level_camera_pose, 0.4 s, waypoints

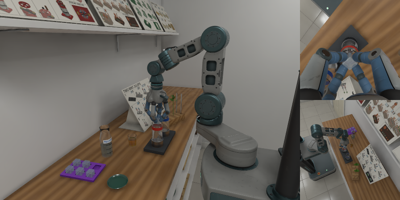R 29 392 909, 0 100 0, -93 0 36, 22, tips 0 -21 157, 21 0 157, 0 20 157, -20 0 157. Base. Camera 564, -1 31 95, 100 2 0
R507598477500600500407500536022t500500500i500500500m500500500r500500500 B500500500

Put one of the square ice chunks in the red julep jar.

R507600477500600500407500536008t500506497i489499495m501489495r510499496
